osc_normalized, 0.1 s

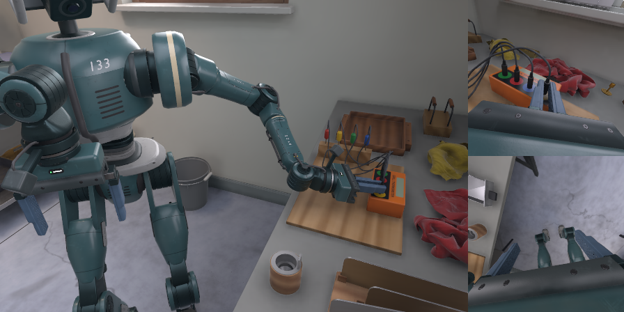R 415 27 260, 0 0 -100, 0 -100 0, 110. L 274 692 83, 26 95 -17, 96 -27 -1, 10. Base. Camera 846 190 598, -84 17 -52, 23 97 -4

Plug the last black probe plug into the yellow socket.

[0.000, 0.000, 0.000, 0.000, 0.000, 0.000, -1.00, -0.003, -0.005, -0.029, -0.008, 0.012, 0.004, 0.99, 0.000, 0.000, 0.000]
